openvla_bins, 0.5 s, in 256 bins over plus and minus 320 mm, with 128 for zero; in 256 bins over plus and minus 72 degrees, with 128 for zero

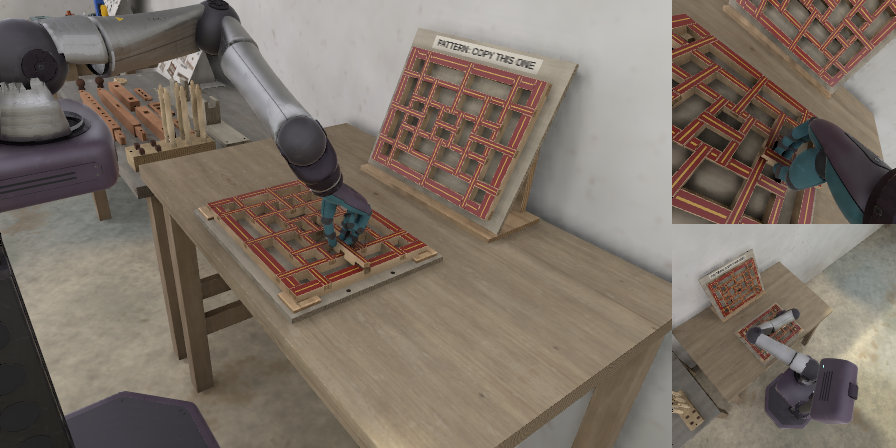R 5 30 965, -13 89 44, 83 -15 54, 9, tips 15 35 124, 24 59 126, 6 60 125, -10 42 56, -22 42 51. Base. Camera 1377, 3 -86 -50

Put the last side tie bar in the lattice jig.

130 129 129 129 126 125 0 128 128 128 128 128 128 128 128 128 128 128 128 128 128 128 128 128 128
